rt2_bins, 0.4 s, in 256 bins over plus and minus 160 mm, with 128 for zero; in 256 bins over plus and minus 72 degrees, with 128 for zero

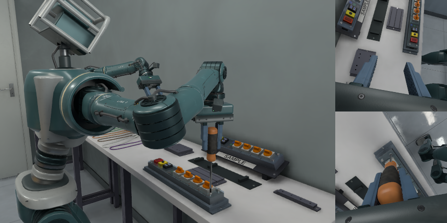R 320 -410 1050, 0 0 -100, -93 37 0, 29. L 457 105 1121, 0 -66 -75, -100 1 0, 50. Base. Camera -197 -939 1288, 56 81 -18, 82 -57 -1

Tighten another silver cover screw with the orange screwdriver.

0 129 128 134 128 128 196 255 128 128 128 128 128 128 138 128 128 128
